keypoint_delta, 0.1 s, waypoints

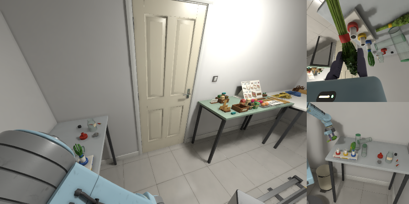R -430 498 223, 3 91 42, -100 1 5, 34. Base. Camera 1541, 0 43 90, 100 0 0

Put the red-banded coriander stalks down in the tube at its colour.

R504499501495501499504499502 B500500500
